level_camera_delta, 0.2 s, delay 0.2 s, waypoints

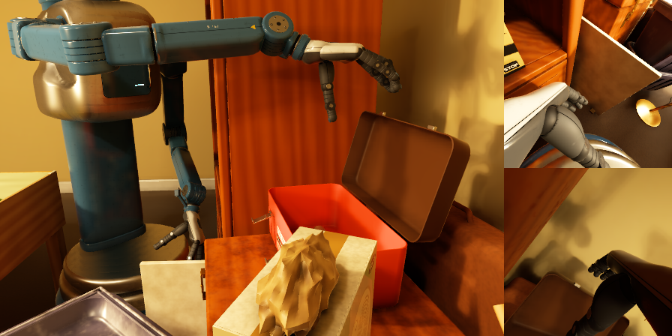R 277 108 961, 43 89 -12, 90 -44 -1, 136, tips 21 -15 175, 30 149 177, 6 149 178, -18 149 173, -40 147 146. L -323 717 1256, -65 66 -38, -74 -42 53, 136, tips 22 15 175, 30 -149 177, 6 -149 178, -18 -150 173, -40 -147 146. Camera 1071, -1 28 96, 100 3 0

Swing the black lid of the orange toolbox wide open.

R434498498501499503499t500500500i500499500m500500500r500500500l500500500 L500500500500500500500
